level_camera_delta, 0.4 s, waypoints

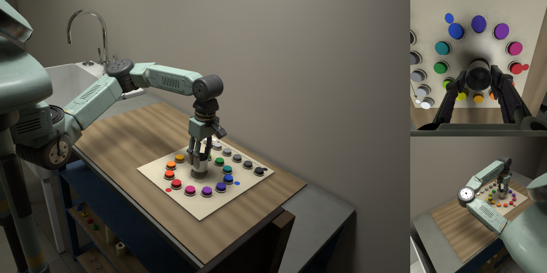R 38 595 864, 0 100 0, -71 -1 -70, 48. Base. Camera 678, 5 51 86, 100 -9 0

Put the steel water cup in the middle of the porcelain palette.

R500523499500500500490
